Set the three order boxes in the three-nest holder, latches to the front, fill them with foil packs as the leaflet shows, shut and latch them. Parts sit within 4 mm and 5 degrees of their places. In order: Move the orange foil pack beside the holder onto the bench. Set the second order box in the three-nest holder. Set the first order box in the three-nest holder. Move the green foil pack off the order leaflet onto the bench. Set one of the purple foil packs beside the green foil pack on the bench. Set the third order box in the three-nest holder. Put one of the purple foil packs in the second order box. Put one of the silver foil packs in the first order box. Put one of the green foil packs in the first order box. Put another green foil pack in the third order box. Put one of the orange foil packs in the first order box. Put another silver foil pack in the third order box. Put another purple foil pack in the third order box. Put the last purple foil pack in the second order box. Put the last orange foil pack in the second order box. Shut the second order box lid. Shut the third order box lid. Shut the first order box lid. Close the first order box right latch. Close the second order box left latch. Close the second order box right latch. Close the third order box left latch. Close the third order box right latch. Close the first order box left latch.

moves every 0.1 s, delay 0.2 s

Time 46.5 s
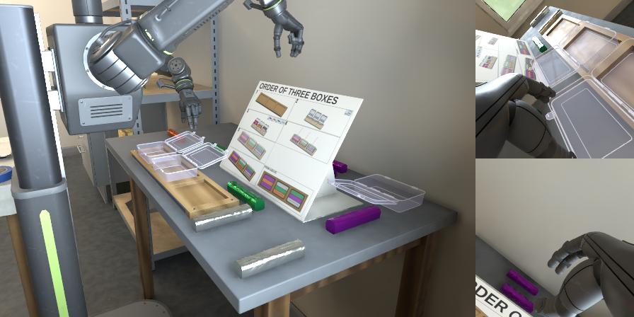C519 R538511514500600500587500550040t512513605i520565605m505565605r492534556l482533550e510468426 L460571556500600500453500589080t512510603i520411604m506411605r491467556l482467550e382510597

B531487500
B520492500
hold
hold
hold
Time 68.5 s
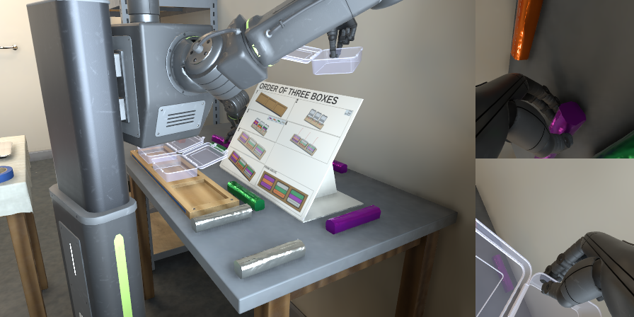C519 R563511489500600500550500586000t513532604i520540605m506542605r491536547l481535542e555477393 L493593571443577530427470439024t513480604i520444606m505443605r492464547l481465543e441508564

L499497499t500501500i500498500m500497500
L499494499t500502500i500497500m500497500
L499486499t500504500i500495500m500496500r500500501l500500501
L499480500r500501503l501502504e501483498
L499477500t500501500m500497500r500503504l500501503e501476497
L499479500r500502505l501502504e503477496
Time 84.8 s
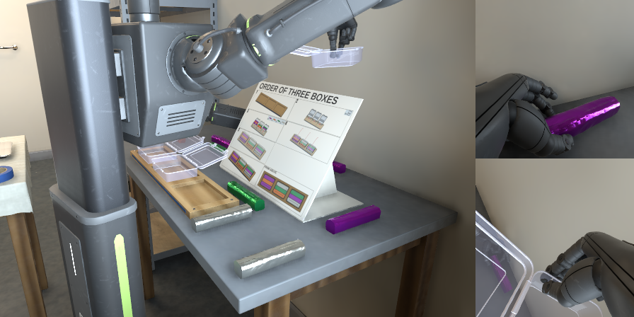C519 R563511489500600500550500586000t512533604i520541605m504543605r491536547l481535542e555476393 L564594529535561429407514466039t513481605i520416606m505444606r492466555l483467550e455552545

Ri494483491m500489494 L499497499t501486497i499507502m500506497r500500497
L498488499t501486497
L496477500t500489497i500505500m499509497l501500498e497484514
L491468502m499510496r500500498e490477521
L483465507r500500498l501500498e483474525
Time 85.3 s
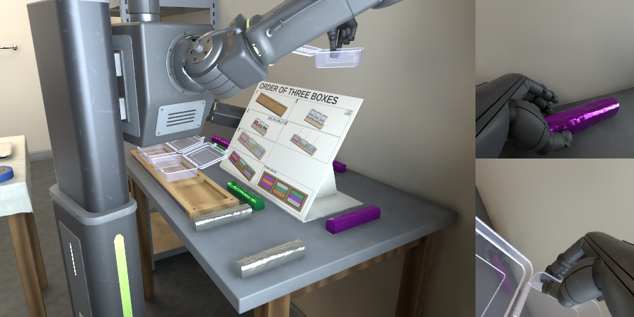C519 R563511489500600500550500586000t513533604i520540605m507543605r491536547l481535542e555476393 L564592529535561429407514466032t514477604i519422607m506442606r492466553l482467548e455552546

L470470521i500501500m500511496r500500498l500500498e470479527
L457477536499499500500r500500498l500500498e458487526
L447484549499498500500e448494523
L442489556499497500500t499490498r499500498l500500498e443498519
L439493558500497499500e442500514
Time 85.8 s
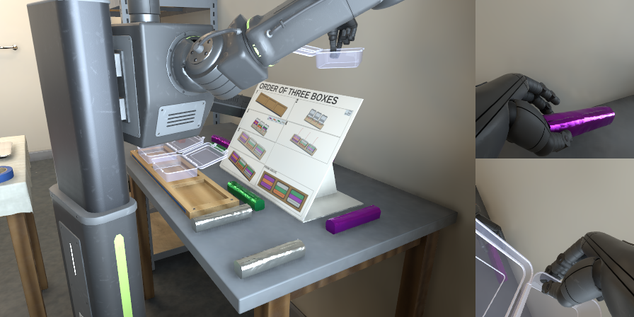C519 R563511489500600500550500586000t513533604i520540605m507543605r491536547l481535542e555476393 L555581536536561430408514465030t514477604i519426607m505443605r492466550l483467545e447543556

L437496558500496499500
Rt505528485i494485492m497488493 L435498556500496500500
L433501554500495500500t499489497m500511496r500499499l500499499
L432506551500494500500
L434512546500494500500e452500497
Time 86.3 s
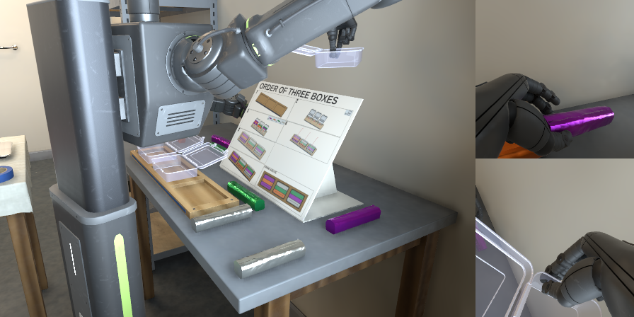C519 R563511489500600500550500586000t512533604i520540605m505543605r491536547l481535542e555476393 L531579558540561432410514459030t513477604i519426607m505443605r491466548l482467544e424542562

L444515536500494500500
L458515526500495500500
L474511515t498489497r500499500l500499500
L487507507500498500500
hold
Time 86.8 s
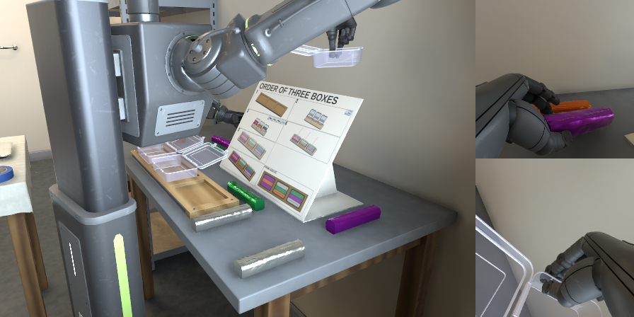C519 R563511489500600500550500586000t512533604i521540605m504543605r491536547l481535542e555476393 L509584574546561435413514452030t513477604i519426607m505443605r492466547l482466543e405542561

hold
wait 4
L500498498
hold
hold
hold
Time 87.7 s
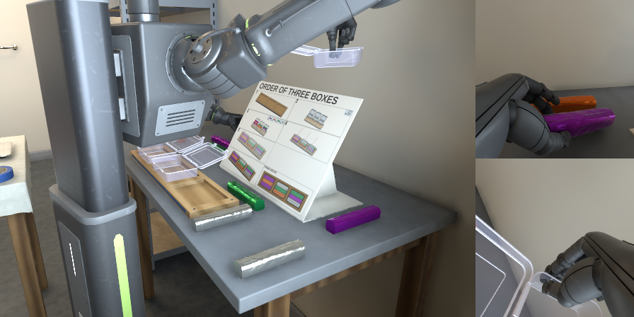C519 R563511489500600500550500586000t512533604i521540605m504543605r491536547l481535542e555476393 L507585575546561436414514451030t512477604i519426607m505443606r492465547l482465543e403543560

L503499497500506500500
L506500495500511500500
L508504494500514500500
L507509495500513500500
L504514496500509500500
